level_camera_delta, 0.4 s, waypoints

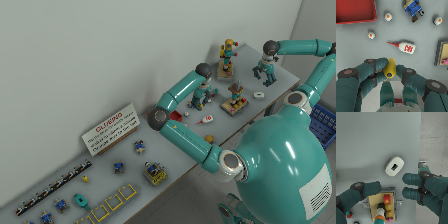R 457 1355 1218, 1 100 0, 65 -1 -76, 29, tips 0 -24 130, 12 23 131, -12 22 130. L 122 1302 1024, 0 100 -1, 81 0 58, 8, tips 0 13 145, 12 -13 147, -12 -12 147. Base. Camera 1475, -3 80 60, 100 3 0

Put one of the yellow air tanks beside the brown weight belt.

R500500500500500500501t500499500i500500500m500500500 L578482566501496500492t500490496i500508497m500509497 B500500500
